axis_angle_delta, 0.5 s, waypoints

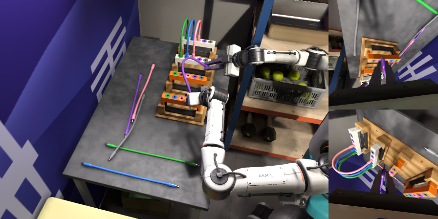R 683 -39 183, 77 10 -63, -51 67 -53, 13. L 605 169 176, 60 -25 -76, 53 83 15, 13. Base. Camera 104 847 1120, 44 -46 -77, -72 -70 0

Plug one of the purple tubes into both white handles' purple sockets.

right position: 7.7 -8.3 0.6; rotation: 0.62 -0.47 -0.63 33.3; gripper: 0.0
left position: 10.0 -14.2 1.6; rotation: -0.64 -0.75 0.15 20.9; gripper: 0.0
base: 0.0 0.0 0.0
